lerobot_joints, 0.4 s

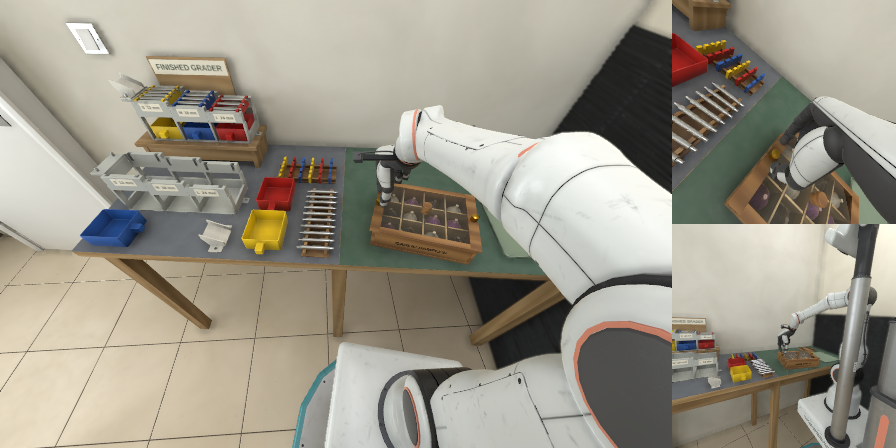R joints -12 -8 120 -12 38 -6, 558 119 114, -3 -1 -100, 99 17 -3, 22, tips 21 36 176, 22 97 178, 9 62 106, -14 57 94, -31 56 84. Torso joints 373. Base. Camera 16 169 614, 63 10 -77, 16 -99 0
{"j1.pos": -11.7, "j2.pos": -7.8, "j3.pos": 120.0, "j4.pos": -12.5, "j5.pos": 38.0, "j6.pos": -6.1, "grip.pos": 16, "thumb_x.pos": 20.9, "thumb_y.pos": 35.7, "thumb_z.pos": 176.3, "index_x.pos": 21.7, "index_y.pos": 96.8, "index_z.pos": 178.2, "middle_x.pos": 9.0, "middle_y.pos": 61.8, "middle_z.pos": 105.5, "ring_x.pos": -13.7, "ring_y.pos": 56.9, "ring_z.pos": 94.1, "little_x.pos": -30.7, "little_y.pos": 55.9, "little_z.pos": 84.3, "t1.pos": 372.6, "forward.pos": 0.0, "left.pos": 0.0, "turn_left.pos": 0.0}

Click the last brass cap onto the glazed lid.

{"j1.pos": -13.3, "j2.pos": -7.4, "j3.pos": 120.7, "j4.pos": -17.5, "j5.pos": 36.8, "j6.pos": -1.2, "grip.pos": 17, "thumb_x.pos": 20.9, "thumb_y.pos": 35.7, "thumb_z.pos": 176.1, "index_x.pos": 21.3, "index_y.pos": 97.0, "index_z.pos": 178.1, "middle_x.pos": 8.9, "middle_y.pos": 61.7, "middle_z.pos": 105.0, "ring_x.pos": -13.7, "ring_y.pos": 56.9, "ring_z.pos": 93.8, "little_x.pos": -30.2, "little_y.pos": 56.0, "little_z.pos": 83.7, "t1.pos": 372.6, "forward.pos": 0.0, "left.pos": 0.1, "turn_left.pos": 0.0}
